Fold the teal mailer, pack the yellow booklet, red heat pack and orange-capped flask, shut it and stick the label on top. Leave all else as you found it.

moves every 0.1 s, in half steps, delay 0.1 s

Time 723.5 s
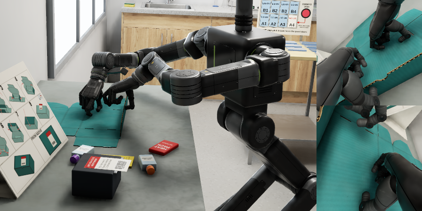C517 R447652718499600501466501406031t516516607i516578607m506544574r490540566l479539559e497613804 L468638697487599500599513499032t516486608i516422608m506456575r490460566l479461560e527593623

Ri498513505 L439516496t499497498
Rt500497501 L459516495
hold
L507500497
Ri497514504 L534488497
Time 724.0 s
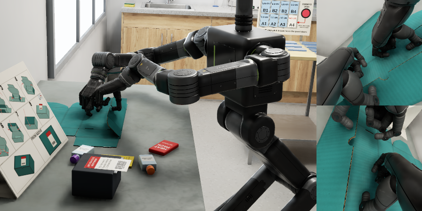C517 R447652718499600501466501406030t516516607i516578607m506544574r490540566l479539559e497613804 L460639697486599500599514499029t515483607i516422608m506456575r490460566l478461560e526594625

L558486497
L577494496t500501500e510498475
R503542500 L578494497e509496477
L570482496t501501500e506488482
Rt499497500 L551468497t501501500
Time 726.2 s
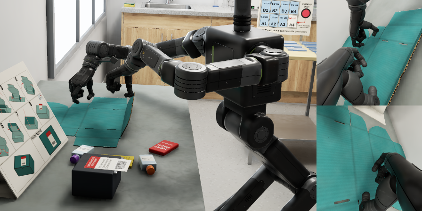C517 R432642729501600502437503422032t515515607i516579608m506544574r490540566l479539559e495607805 L472626697496600501577504436030t516484607i516422608m506456575r490460566l479461560e531586613

R436492535501562498500i500499500 L490518500494560501500
R437492536503562500500 L492518501494560501500
R437490536503562500500 L493520500493560503500
R437492536501562498500 L492522501493558503500
R437492536501560498500 L493528500494548501500
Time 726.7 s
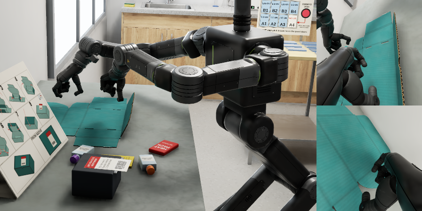C517 R416640738505600501407505465031t515515607i516578608m506544574r490540566l479539559e491607799 L469630698495600498535500407030t516484607i516422608m506456575r490460566l479461560e529591619

R438494535501558498500 L496534499494540501500
R440502529503550500500 L498544499497528500500
R445514522503538500500 L500552497497518500500
R450528516503524500500 L501560498e499528512
R454534509 L503562500499504502500e501526508
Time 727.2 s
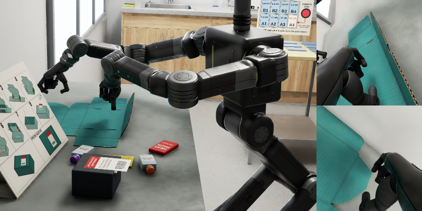C517 R401642746507600499400507506031t515515607i516578608m506544574r490540566l479539559e485607788 L467641698494600496510497401030t516484607i516422608m506456575r490460566l479461560e527597625

R465534504502504501500 L503552500
R474524501 L503536500
R487514501 L503520500
hold
hold
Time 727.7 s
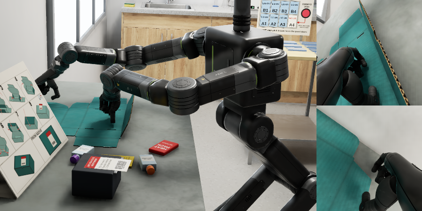C517 R394648747507600500401507509031t515515607i516578608m506544574r490540566l479539559e484607783 L467651698494600496509497400030t516484607i516422608m506456575r490460566l479461560e528601625

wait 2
R503498500
L506496499
L509496501
L507496500
hold
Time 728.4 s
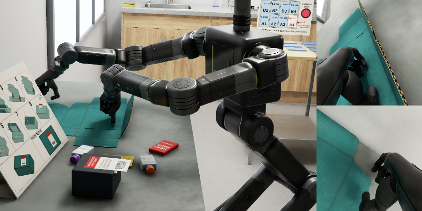C517 R393648747507600500401506509031t515515607i516578608m506544574r490540566l479539559e484608783 L468651698494600496509497400030t516484607i516422608m506456575r490460566l479461560e528601625

hold
L503500500
L503506500
L501510498
L501512498
L502516497
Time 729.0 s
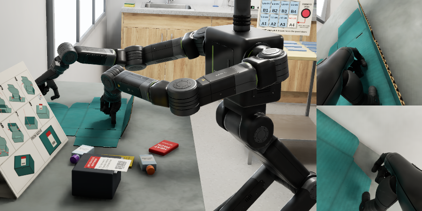C517 R393648747506600500401506509031t515515607i516578608m506544574r490540566l479539559e484608783 L468652698494600496509497400030t516484607i516422607m506456575r490460566l479461560e528602625

L501520496i500499501
L502522494
Li500498502
Li499498503
hold
